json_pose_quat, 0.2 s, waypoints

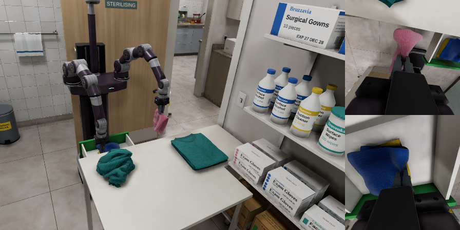R 476 -107 743, 0 0 -100, -4 -100 0, 7. L 505 326 980, -1 0 -100, -1 -100 0, 11. Base. Camera 1825 -456 1815, -73 49 -48, 51 86 10
{"right": {"position": [0.476, -0.107, 0.743], "rotation": [0.000, 1.000, -0.018, -0.002], "gripper": 0.007}, "left": {"position": [0.505, 0.326, 0.980], "rotation": [0.000, 1.000, -0.004, -0.004], "gripper": 0.011}, "base": [0.000, 0.000, 0.000]}

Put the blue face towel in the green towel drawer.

{"right": {"position": [0.476, -0.102, 0.768], "rotation": [0.001, 1.000, -0.019, -0.003], "gripper": 0.005}, "left": {"position": [0.504, 0.326, 0.981], "rotation": [0.000, 1.000, -0.002, -0.003], "gripper": 0.000}}
